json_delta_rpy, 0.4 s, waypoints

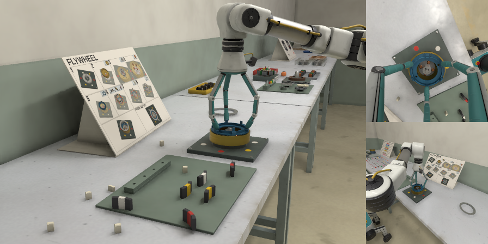R 511 -413 69, 0 0 -100, -50 86 0, 88, tips 0 -50 199, 43 26 199, -44 25 199. Base. Camera 207 598 356, 39 -88 -26, -91 -41 0

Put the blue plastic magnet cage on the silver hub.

{"arm": {"position": {"x": -0.2, "y": -0.5, "z": -3.4}, "grip": 0.42, "thumb": {"thumb_x": 0.0, "thumb_y": 7.0, "thumb_z": -0.4}, "index": {"index_x": -9.0, "index_y": -6.0, "index_z": -1.0}, "middle": {"middle_x": 9.7, "middle_y": -5.8, "middle_z": -1.0}}}
